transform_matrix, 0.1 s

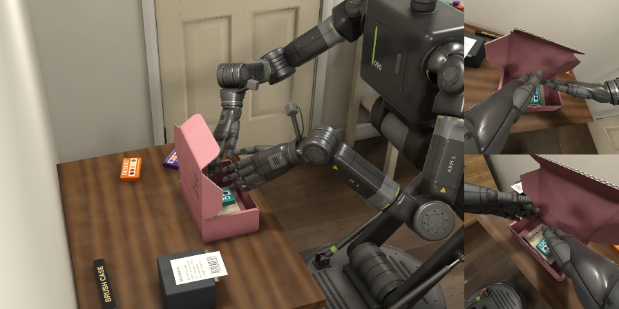R 450 -52 877, -41 33 -85, 88 41 -26, 29, tips 55 104 74, 27 143 97, 4 153 102, -21 140 103, -40 123 85. L 436 23 923, -11 -84 -53, -95 -6 29, 30, tips 56 -104 74, 27 -144 97, 4 -154 101, -18 -145 97, -40 -123 85. Base. Camera 895 1161 1772, -26 -78 -57, -95 32 0
right matrix: -0.259 0.875 -0.408 0.450 0.851 0.407 0.332 -0.052 0.457 -0.261 -0.850 0.877; gripper: 0.029; thumb: 0.055 0.104 0.074; index: 0.027 0.143 0.097; middle: 0.004 0.153 0.102; ring: -0.021 0.140 0.103; little: -0.040 0.123 0.085
left matrix: 0.280 -0.954 -0.106 0.436 -0.539 -0.065 -0.840 0.023 0.795 0.292 -0.532 0.923; gripper: 0.030; thumb: 0.056 -0.104 0.074; index: 0.027 -0.144 0.097; middle: 0.004 -0.154 0.101; ring: -0.018 -0.145 0.097; little: -0.040 -0.123 0.085
base: 0.000 0.000 0.000

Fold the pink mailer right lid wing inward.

right matrix: -0.139 0.883 -0.449 0.454 0.803 0.365 0.470 -0.096 0.579 -0.295 -0.760 0.916; index: 0.026 0.144 0.097; middle: 0.004 0.154 0.101; ring: -0.018 0.144 0.098; little: -0.040 0.123 0.086
left matrix: 0.107 -0.966 -0.235 0.442 -0.710 0.091 -0.698 0.018 0.696 0.241 -0.677 0.900; index: 0.027 -0.143 0.097; middle: 0.004 -0.155 0.100; ring: -0.017 -0.145 0.097; little: -0.040 -0.122 0.086
